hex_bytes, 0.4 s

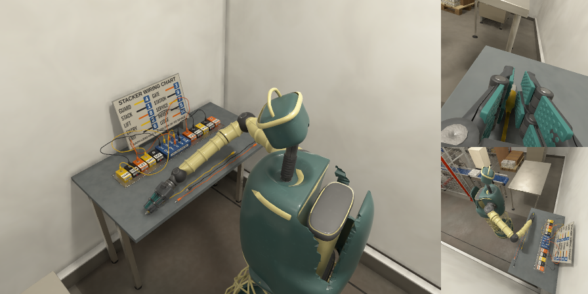R -355 1320 1113, -63 38 -68, -73 0 68, 14. Base. Camera 2212, 1 63 78, 100 -1 0

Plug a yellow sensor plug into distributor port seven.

9768E94988736CB6D3FFF800800800
